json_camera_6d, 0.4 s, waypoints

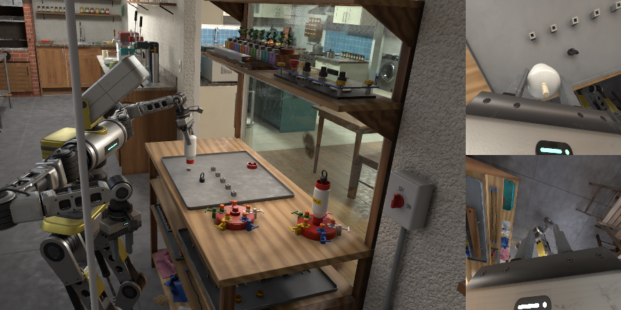R -325 287 1181, -5 94 35, -62 24 -74, 37. L -205 -71 1966, 25 93 28, -19 33 -92, 57. Base. Camera 796, 5 -94 -35
{"right": {"position": [-0.325, 0.287, 1.181], "rotation": [0.779, 0.254, -0.573, -0.624, 0.240, -0.743], "gripper": 0.037}, "left": {"position": [-0.205, -0.071, 1.966], "rotation": [0.949, -0.176, -0.262, -0.193, 0.331, -0.924], "gripper": 0.057}, "base": [0.000, 0.000, 0.000]}

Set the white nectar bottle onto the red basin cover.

{"right": {"position": [-0.324, 0.287, 1.181], "rotation": [0.779, 0.254, -0.573, -0.624, 0.241, -0.743], "gripper": 0.037}, "left": {"position": [-0.140, -0.050, 1.835], "rotation": [0.899, -0.098, -0.426, -0.381, 0.304, -0.873], "gripper": 0.051}, "base": [0.000, 0.000, 0.000]}
